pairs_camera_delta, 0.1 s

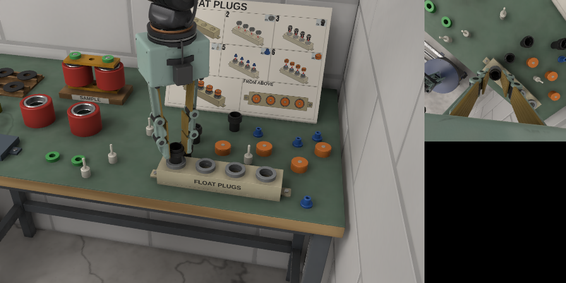R -78 3 964, -2 81 58, 91 -23 35, 36. Base. Camera 661, 2 -81 -58

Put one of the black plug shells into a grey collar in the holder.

position x=+0 y=+4 z=+3 rotation rx=+0.1 ry=+0.0 rz=-0.1 grip=-8 | base forward=+0 left=+0 turn_left=+0.0
